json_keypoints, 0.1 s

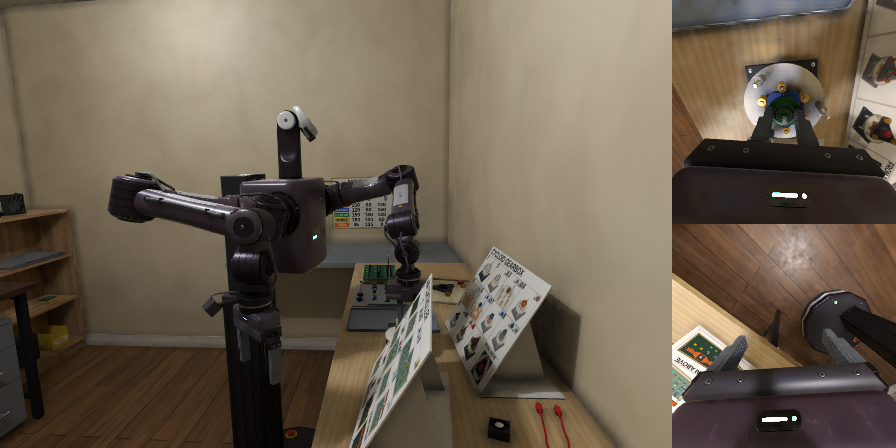R 161 -466 145, 0 0 -100, -84 55 0, 110. L 412 -48 88, 0 0 -100, 100 0 0, 31. Base. Camera 536 -1143 545, -28 95 -15, 96 28 -3
{"right": {"points": [161.4, -466.0, 265.2, 215.8, -501.2, 145.1, 107.1, -430.0, 145.3]}, "left": {"points": [412.4, -47.6, 207.6, 437.9, -47.7, 87.6, 387.1, -47.5, 87.6]}, "base": [0.0, 0.0, 0.000]}

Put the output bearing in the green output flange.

{"right": {"points": [161.6, -465.7, 265.3, 215.9, -501.1, 145.2, 107.2, -429.8, 145.4]}, "left": {"points": [412.5, -47.8, 207.9, 443.4, -47.9, 87.9, 381.7, -47.7, 87.9]}}
